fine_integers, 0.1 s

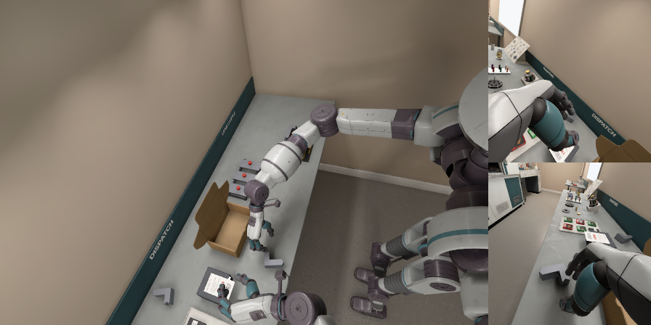R 603 177 96, -33 0 -94, 28 95 -10, 48, tips 21 24 153, 33 92 154, 9 92 154. L 606 436 366, 71 -44 -55, -53 -85 0, 36, tips 22 -30 153, 34 -86 154, 9 -86 154. Base. Camera 370 550 1204, 35 -54 -77, -92 -35 -17
60347,17684,9650,-4249,-27745,795,4811,2112,2391,15326,3339,9236,15436,926,9247,15429,60602,43579,36598,24593,-6974,13226,3579,2173,-2977,15323,3388,-8582,15442,927,-8611,15450,0,0,0

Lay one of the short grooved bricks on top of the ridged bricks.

60672,22058,9249,-5866,-27334,391,4820,2123,2426,15327,3335,9190,15432,923,9184,15424,60605,43568,36634,24575,-6979,13238,3570,2179,-2987,15324,3386,-8645,15444,930,-8606,15454,-2,-2,-2
